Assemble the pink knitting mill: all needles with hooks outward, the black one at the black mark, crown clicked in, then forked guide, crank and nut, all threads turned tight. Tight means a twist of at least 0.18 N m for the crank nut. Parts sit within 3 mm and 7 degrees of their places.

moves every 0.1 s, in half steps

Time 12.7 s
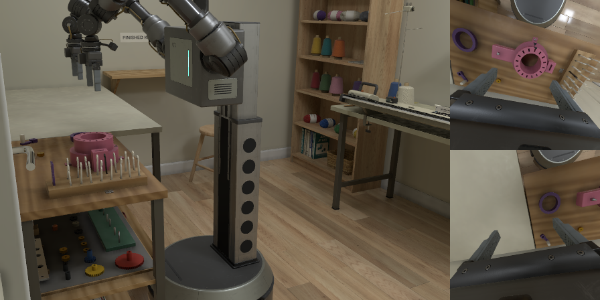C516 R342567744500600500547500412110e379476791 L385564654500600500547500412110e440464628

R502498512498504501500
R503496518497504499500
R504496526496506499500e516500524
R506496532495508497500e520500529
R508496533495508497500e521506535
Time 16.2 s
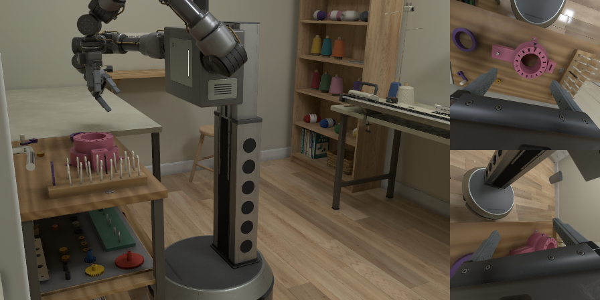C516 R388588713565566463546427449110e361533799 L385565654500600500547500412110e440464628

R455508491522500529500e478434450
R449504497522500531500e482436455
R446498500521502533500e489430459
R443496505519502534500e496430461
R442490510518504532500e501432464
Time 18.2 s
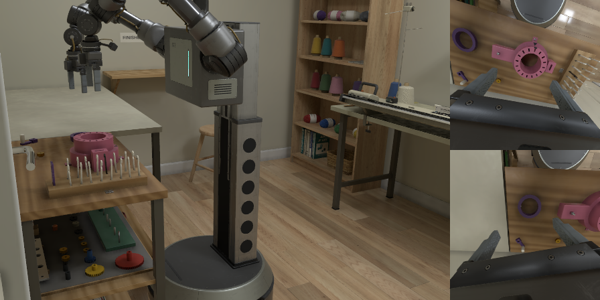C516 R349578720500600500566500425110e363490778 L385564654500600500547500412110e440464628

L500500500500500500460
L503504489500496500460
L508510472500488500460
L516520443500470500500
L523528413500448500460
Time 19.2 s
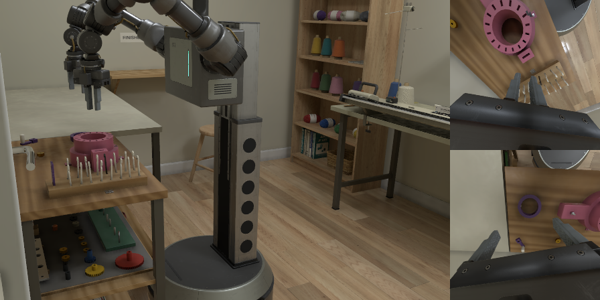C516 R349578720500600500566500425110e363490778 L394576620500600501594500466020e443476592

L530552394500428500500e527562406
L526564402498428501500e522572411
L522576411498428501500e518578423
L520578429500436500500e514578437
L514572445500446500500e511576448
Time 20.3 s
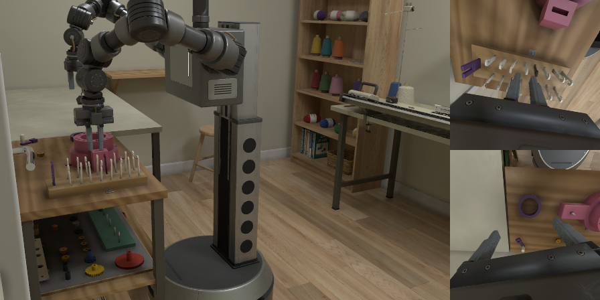C516 R349578720500600500566500425110e363490778 L402602591500600500589500545020e449502565

L498514501
L498528501
L500540500
L500544500
L500540500
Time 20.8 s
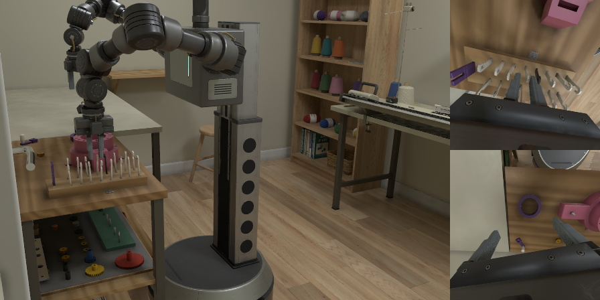C516 R349578720500600500566500425110e363490778 L402609591500600500589500545020e447508565

L500528500
L500514500
hold
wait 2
L500498500500500500481
hold
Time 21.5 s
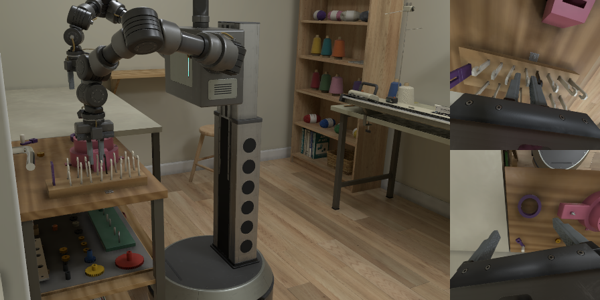C516 R349578720500600500566500425110e363490778 L402613591500600500589500545020e446510565

hold
hold
hold
hold
L500492500
L500474500
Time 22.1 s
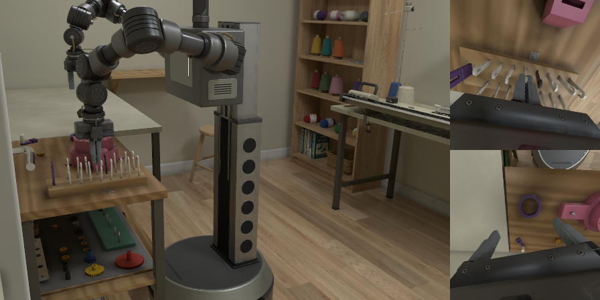C516 R349578720500600500566500425110e363490778 L402612591500600500589500545003e446510565

L501446502
L499414504
L493400523
L481404552e492432540
L471430580
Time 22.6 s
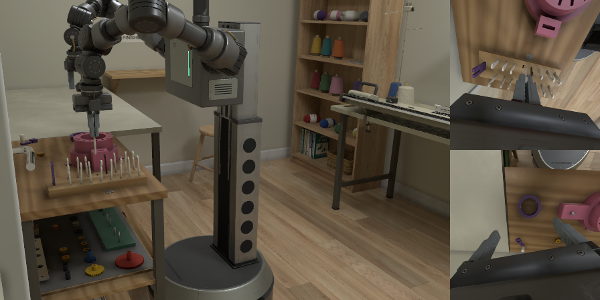C516 R350578720500600500566500425110e363490778 L400592596499600500589501545003e449497568

L463454602
L459478611
L461492615
L459498616
L459500616
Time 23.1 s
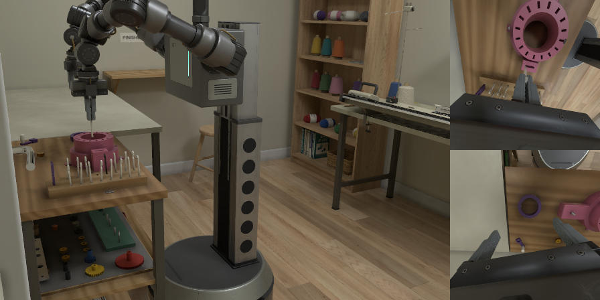C516 R349578720500600500566500425110e363490778 L389586627500600500589500545003e434493587

L459502616
L460500613e450502595
L462500606
L467504594
L476512570
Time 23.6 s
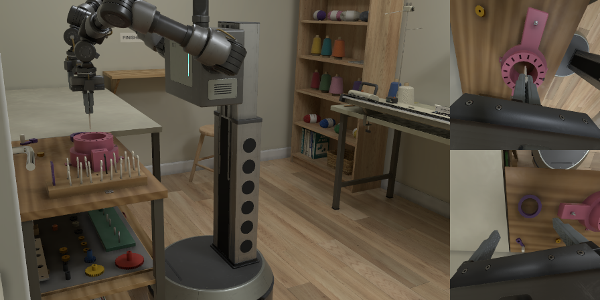C516 R349578721500600500566500425110e363490778 L379587655500600499589500545003e421494611

L486516542
L493514519
L497508505
hold
hold
hold
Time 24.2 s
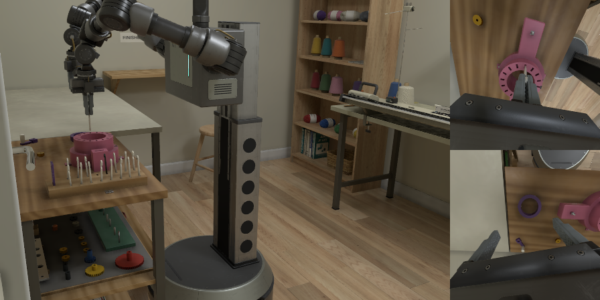C516 R349578720500600500566500425110e363490778 L378589659500600500589500545003e419497617

L500506500
L502514499
L502520499
L499524498500502500500
L499532498
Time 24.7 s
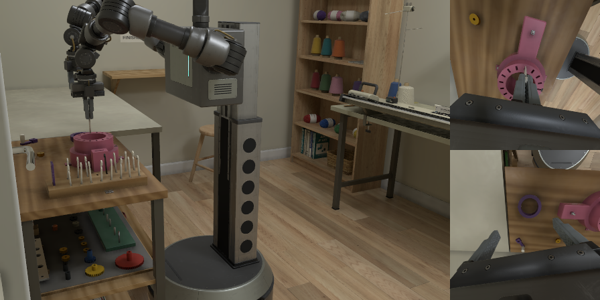C516 R349578720500600500566500425110e363490778 L378593659500600500590500545003e418499617

L500538500
L500532500
L502524499
L502512499
L503504501500500500510
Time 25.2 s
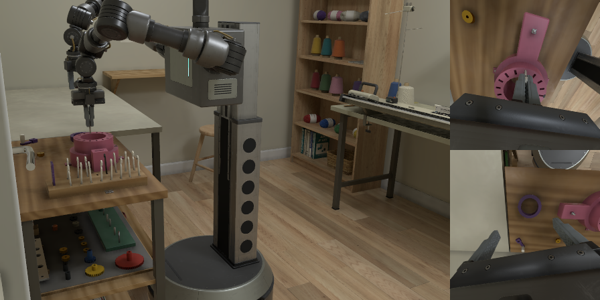C516 R349578720500600500566500425110e363490778 L378600658500600500590500544003e416504616

L500500500500500500507
L500500500
hold
L500496500
L500480500
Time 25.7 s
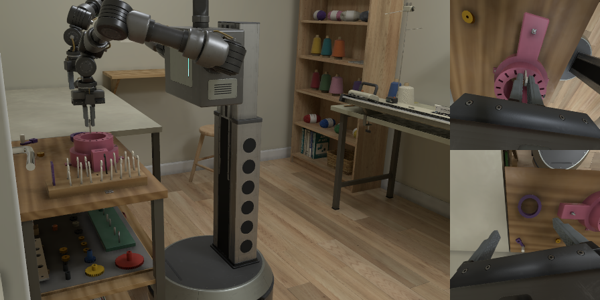C516 R349578720500600500566500425110e363490778 L378599658500600500590500544010e416504617

L505460494
L525450471
L547454441500500500510
L565478415
L575502399
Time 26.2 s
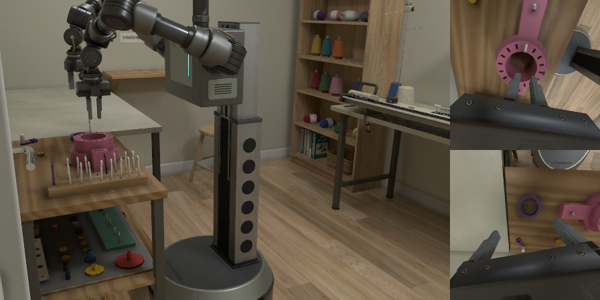C516 R349578721500600500566500425110e363490778 L388591645499600500590501544020e423496604

L580516395e556496392
L582518395e564498396
L581518397e569502401
L579518398e575506405
L581520397e580514408
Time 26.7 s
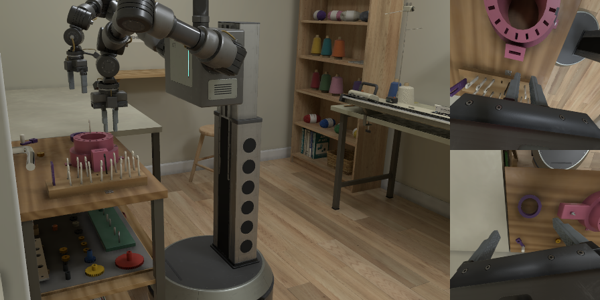C516 R349578721500600500566500425110e363490778 L409595618499600500590501544020e440497577

L580524400e583516415
L566534416
L550544438
L527554466
L508558487
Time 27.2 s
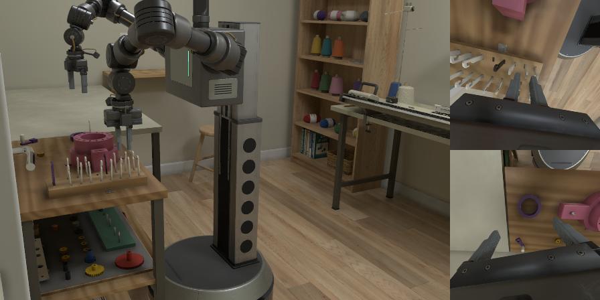C516 R350578720500600500566500425110e363490778 L422606602500600500590500544020e455505560

L499548498
L500534500
L500516500
hold
hold
hold
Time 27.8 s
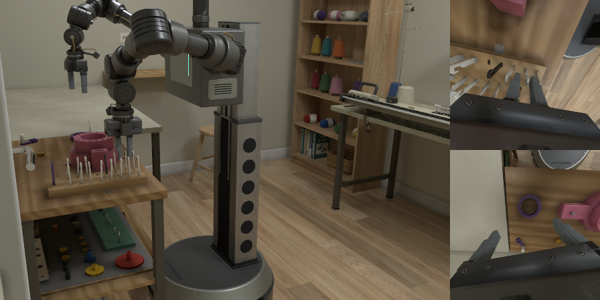C516 R349578720500600500566500425110e363490778 L422612601500600500590500544020e452511560

L500500500500500500480
hold
hold
hold
L500490500
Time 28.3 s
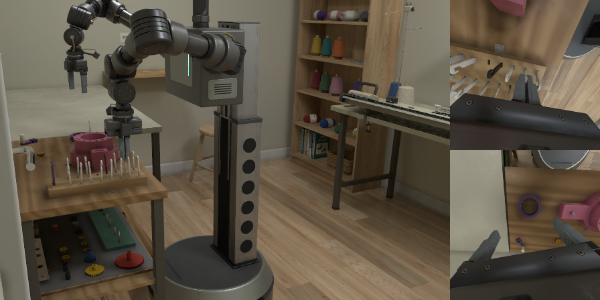C516 R349578720500600500566500425110e363490778 L422612601500600500590500544003e452511560

L500474500
L499448503500502500500e513456507
L497416505500504500500e523432512
L488400521500508500500e515422522
L472406544500514500500e492430540
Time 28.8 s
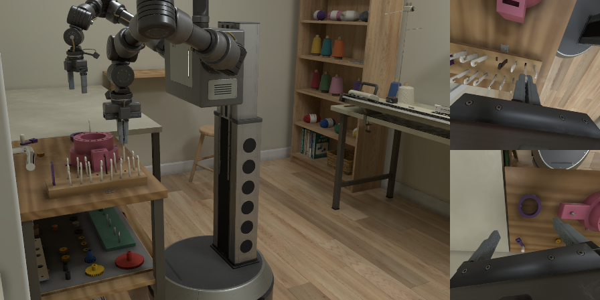C516 R349578720500600500566500425110e363490778 L421597603499600500591501542003e456498562

L454426569499518498500e460442559
L441454587501518497500e436464570
L434476596502518499500e426480578
L434492598500520500500
L435498600500520500500
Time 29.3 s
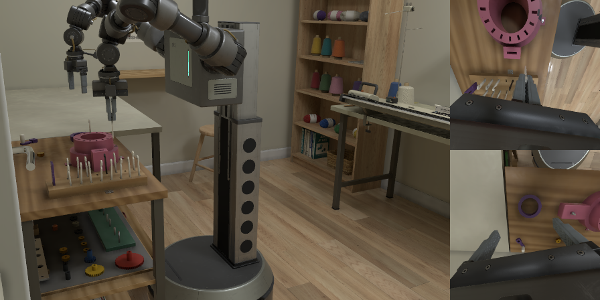C516 R349578721500600500566500425110e363490778 L406585625501600500597499526003e441489581

L436500602501518502500
L433500601501518502500
L433500601501518502500
L438502595501516502500
L446506582501512502500e462508587
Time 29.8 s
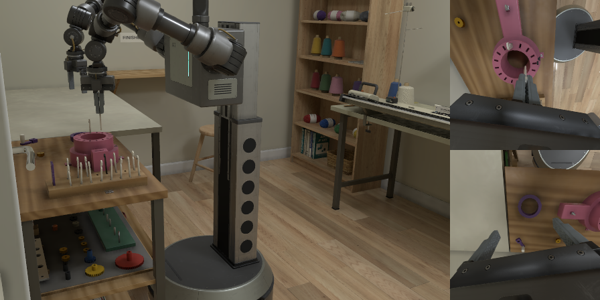C516 R349578721500600500566500425110e363490778 L389586651500600500599500510003e425491606

L460510561500508500500
L476514537
L488514516
hold
L499502498501500502500
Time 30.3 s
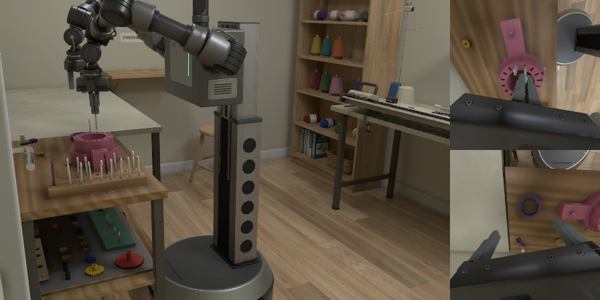C516 R349578720500600500566500425110e363490778 L383588660501600500600499506003e420494617

hold
hold
L500506500
L500514500
L502520499
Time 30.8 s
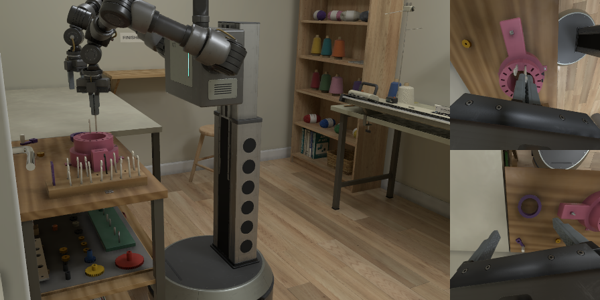C516 R349578721500600500566500425110e363490778 L383590660500600500600500506003e420495616

L502524499
L500532500
L500538500
L500532500
L500522500
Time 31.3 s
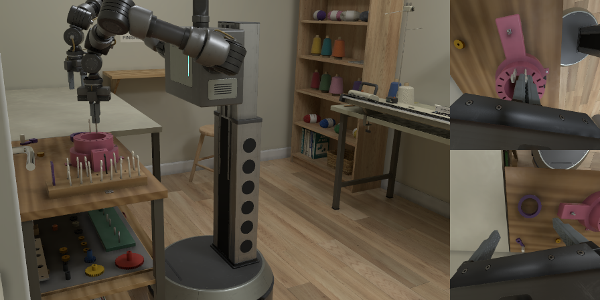C516 R349578720500600500566500425110e363490778 L383598660500600500600500506003e417500616

L500512500
L502504499500500500510
L500500500500500500507
hold
hold
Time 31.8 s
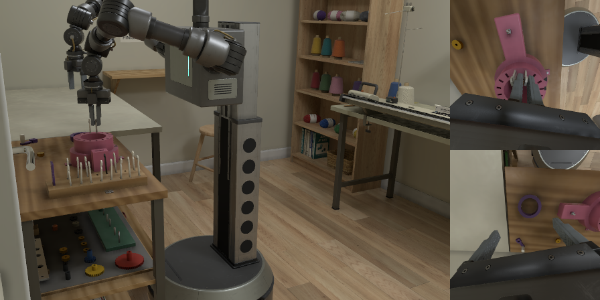C516 R349578720500600500566500425110e363490778 L383599660500600500600500506010e417501616

L502496499
L502480499
L505460494
L520450469500496500500
L540454439500492500510
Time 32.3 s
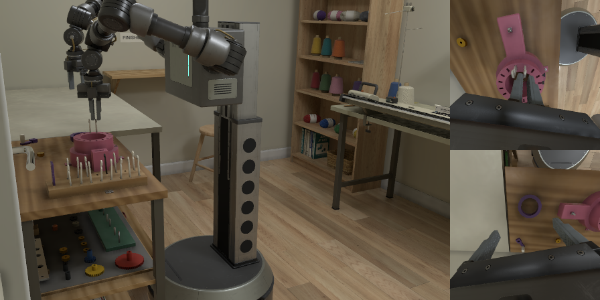C516 R349578721500600500566500425110e363490778 L385593658500600500600500507010e420496613

L557476409502486499500
L567500393502484499500
L570514388500482500500e557498394
L570516390499482498500e561500401
L570516390499482498500e569504401
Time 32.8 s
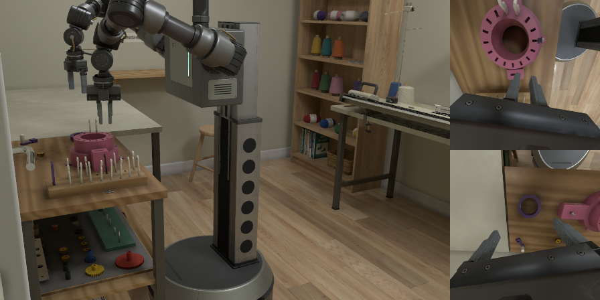C516 R349578720500600500566500425110e363490778 L399591634499600500598501520020e433494587

L570516390499482498500
L570516388500482500500
L572516387500482500500
L570518390497482499500e594516420
L566520397497484499500e592518433
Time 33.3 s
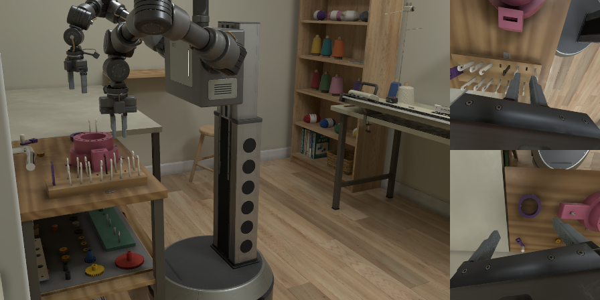C516 R349578720500600500566500425110e363490778 L419596602500600500593500537020e456498562

L557532413499486498500e579528444
L544544432500490500500
L522554462500494500500e524556469
L506558486e498560482
L500548500e487546493
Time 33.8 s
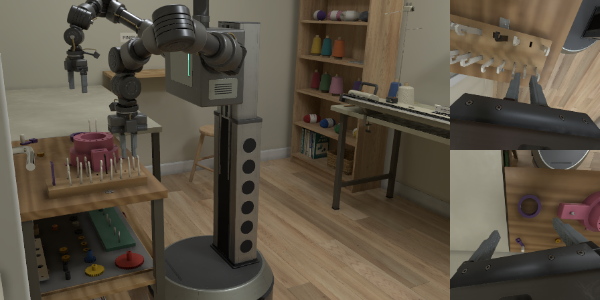C516 R350578720500600500566500425110e363490778 L428606588500600501590500544020e468509552

L501534502
L501516502
hold
hold
hold
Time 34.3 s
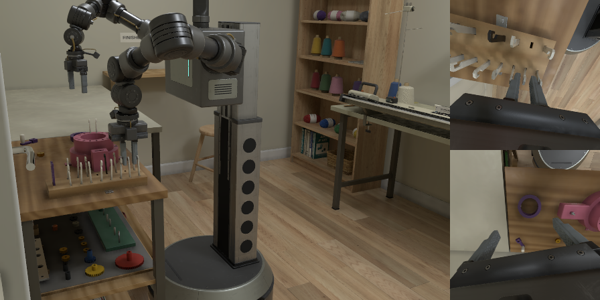C516 R349578720500600500566500425110e363490778 L428612588500600500590500544020e467513551

hold
hold
L500500500500500500480
hold
hold
hold
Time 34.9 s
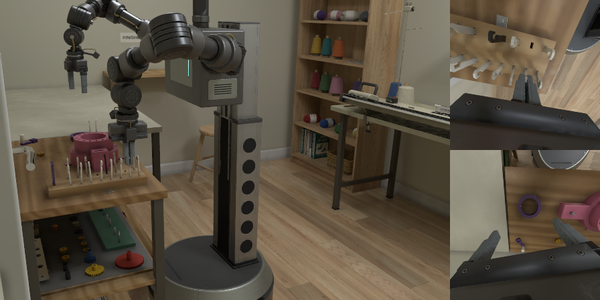C516 R349578720500600500566500425110e363490778 L428612588500600500590500544003e467513551

hold
hold
L500498500
L500482500
L500458500
L499424503498498501500
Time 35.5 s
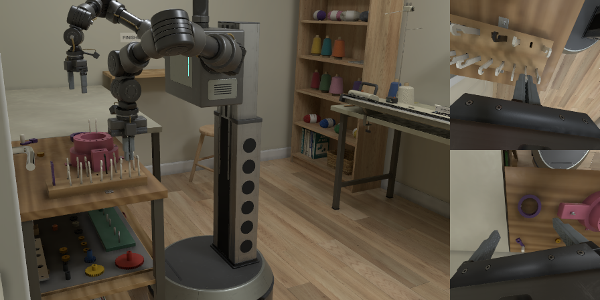C516 R349578720500600500566500425110e363490778 L428607588500600501590500544003e468510551

L494398508498494501500
L478394530500490500500e498424528
L457408551501486497500e466430544
L437442574499484498500e428450558
L425476588500484500500e407474565
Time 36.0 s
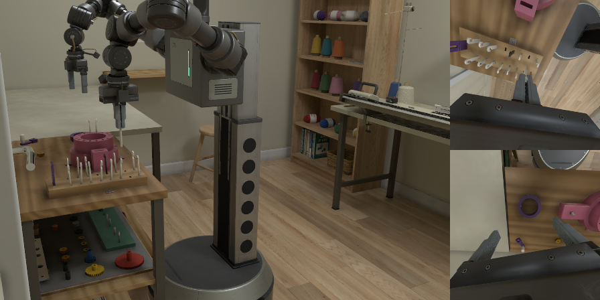C516 R350578720500600500566500425110e363490778 L418585600500600500584500554003e463494560

L420496598500484500500e397490572
L420502598502486499500e402498577
L420502598501486502500
L420500598501484502500
L420498598501484502500
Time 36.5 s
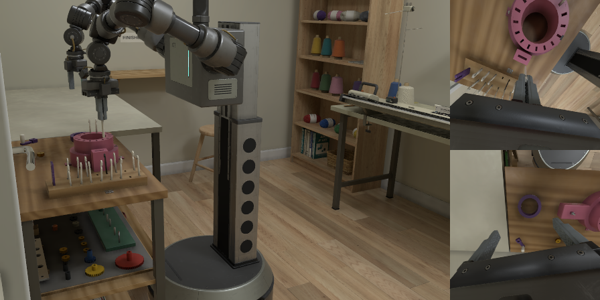C516 R349578720500600500566500425110e363490778 L398585626500600500576500565003e438493581

L419500597500484500500
L419500597500484500500
L421500596501486502500
L429502587501488502500
L439506574501492502500
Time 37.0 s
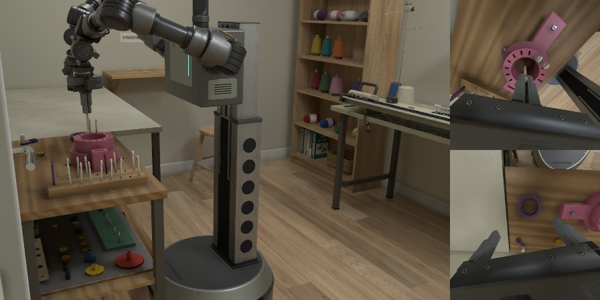C516 R349578721500600500566500425110e363490778 L379585648501600500568499574003e422497607

L459514549
L479518526501498502500
L492512509
hold
hold
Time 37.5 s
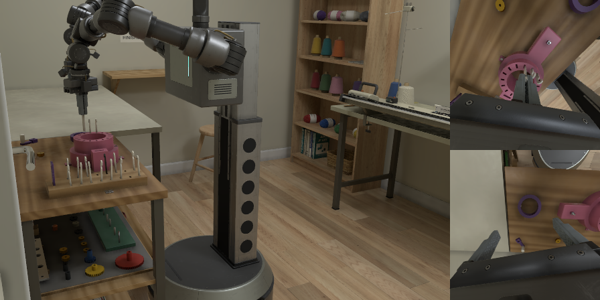C516 R349578720500600500566500425110e363490778 L373588656500600500566500575003e418500616

hold
hold
hold
L501506497
L501514497
L499520498
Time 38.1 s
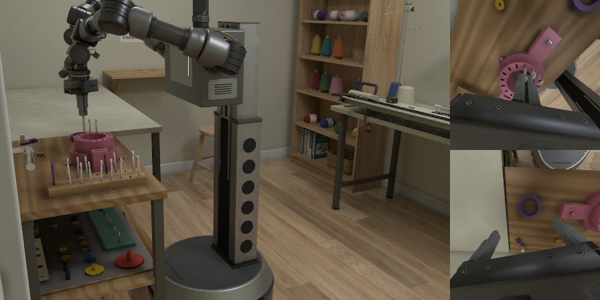C516 R349578720500600500566500425110e363490778 L374590655500600500566500575003e417501616

L499524498
L500532500
L500536500
L500532500e495512504
L500524500e497508503
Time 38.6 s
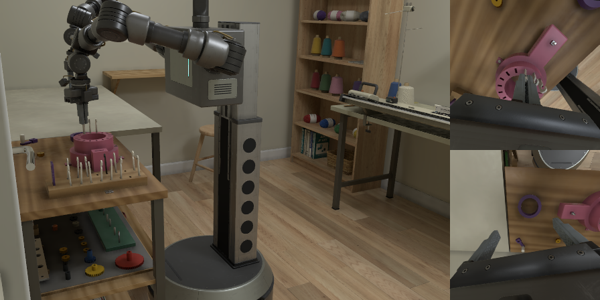C516 R349578720500600500566500425110e363490778 L373597655500600500566500575003e416506616

Le498506501
L500504500500500500510
L500500500500500500507
L502500499
hold
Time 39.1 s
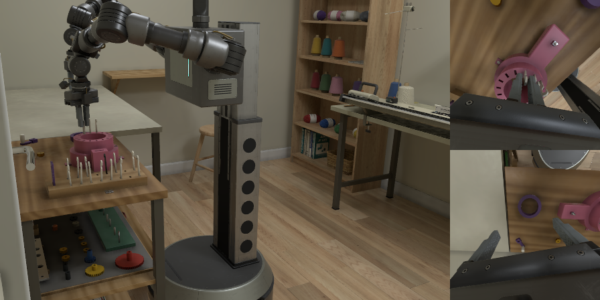C516 R349578720500600500566500425110e363490778 L373599655500600500566500575010e415506616

L500496500
L500480500
L502460493
L509450462500506500500
L517454428500510500510
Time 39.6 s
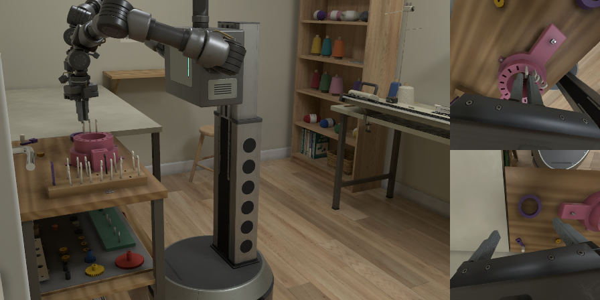C516 R349578721500600500566500425110e363490778 L374593653500600500567500574010e418502613

L523480394500516500500
L526504376500518500500
L527518372500520500500
L529518371500520500500
L528518374499522498500
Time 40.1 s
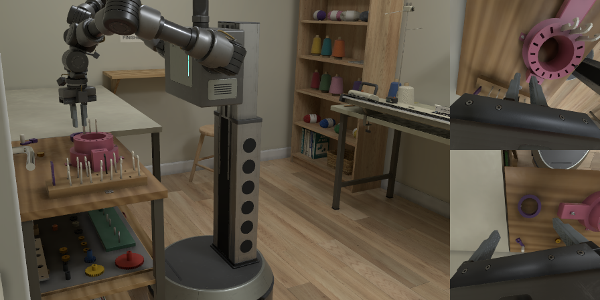C516 R349578720500600500566500425110e363490778 L380592622500600500578500562020e429499590

L529518371499522498500
L528520374500520500500e549502436
L527524378500520500500
L522534395498516501500
L516546424498512501500e524544455
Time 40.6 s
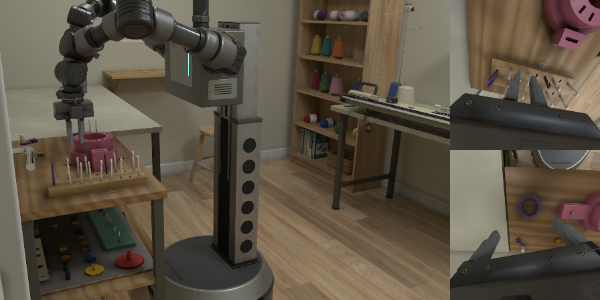C516 R349578720500600500566500425110e363490778 L387599590500600500588500547020e440501574

L510556459
L503558484500502500500
L499550498
L499534503
L501516502
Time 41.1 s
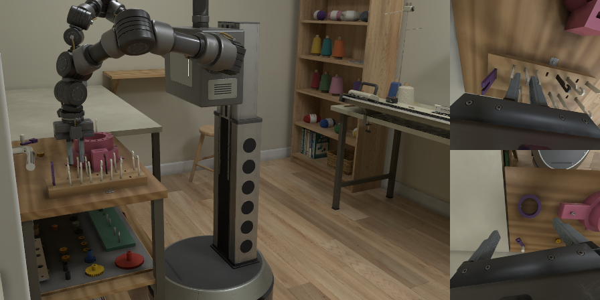C516 R349578720500600500566500425110e363490778 L388611585500600500589500545020e440512570

L502506499
hold
L500500500
hold
hold
L500498500500500500480
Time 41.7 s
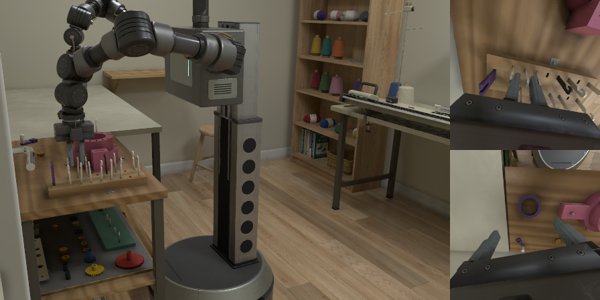C516 R349578720500600500566500425110e363490778 L388612585500600500589500545020e440512569

hold
L500500500
hold
hold
hold
L500490500
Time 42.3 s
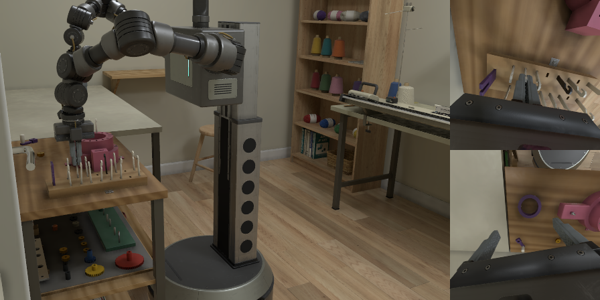C516 R349578720500600500566500425110e363490778 L388612585500600500589500545003e440512570

L500470500
L499438504500496500500
L499402511500488500500
L492392534500478500500
L482408571500466500500
